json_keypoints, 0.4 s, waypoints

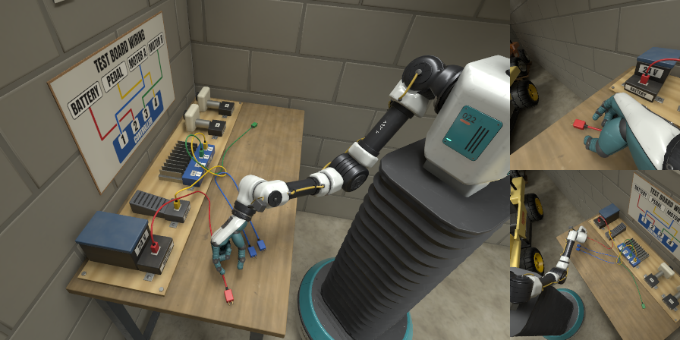R 622 -140 60, 12 63 -77, 98 -20 -1, 20, tips 15 23 124, 15 71 125, 7 44 74, -10 40 66, -21 39 60. Base. Camera 791 203 782, -40 -61 -68, -87 50 6
{"arm": {"points": [607.2, -214.9, 152.7, 602.6, -135.8, 60.4, 641.6, -143.8, 60.2], "thumb": [14.6, 22.5, 124.4], "index": [15.1, 71.2, 125.4], "middle": [6.6, 43.5, 74.1], "ring": [-9.7, 40.3, 65.8], "little": [-21.1, 38.9, 59.6]}, "base": [0.0, 0.0, 0.000]}

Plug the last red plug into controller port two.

{"arm": {"points": [611.0, -210.0, 146.2, 606.8, -131.1, 53.7, 645.6, -139.1, 53.6], "thumb": [14.5, 22.1, 124.0], "index": [15.0, 71.5, 125.4], "middle": [6.6, 43.7, 73.7], "ring": [-9.7, 40.3, 65.9], "little": [-21.6, 39.3, 59.2]}}
